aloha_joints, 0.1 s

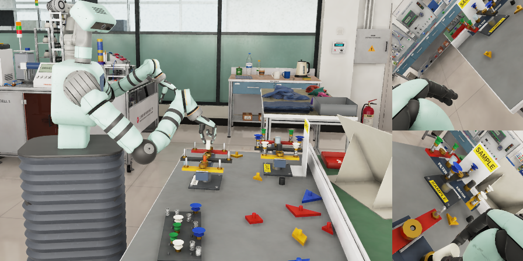R joints 43 13 -26 106 51 -130 90, 518 -84 954, 1 -1 -100, 99 -10 1, 6, tips 13 27 104, 13 52 105, 6 38 52. L joints 5 64 24 123 102 -105 45, 400 412 1038, 0 0 -100, -98 17 0, 81, tips 13 10 103, 18 -89 104, 3 -90 105. Torso joints 274. Base. Camera 252 -1683 1382, 13 96 -23, 99 -13 1
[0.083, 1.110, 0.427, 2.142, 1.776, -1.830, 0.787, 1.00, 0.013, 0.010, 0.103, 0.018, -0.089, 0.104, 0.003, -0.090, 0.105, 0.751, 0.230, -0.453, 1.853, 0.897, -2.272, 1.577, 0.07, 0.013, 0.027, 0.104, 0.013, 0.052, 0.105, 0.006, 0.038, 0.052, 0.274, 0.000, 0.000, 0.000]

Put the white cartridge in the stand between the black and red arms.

[0.083, 1.109, 0.427, 2.141, 1.776, -1.829, 0.786, 1.00, 0.013, 0.010, 0.103, 0.018, -0.089, 0.104, 0.003, -0.090, 0.105, 0.750, 0.233, -0.454, 1.852, 0.894, -2.261, 1.573, 0.00, 0.014, 0.038, 0.101, 0.015, 0.041, 0.101, 0.006, 0.038, 0.053, 0.274, 0.000, 0.000, 0.000]
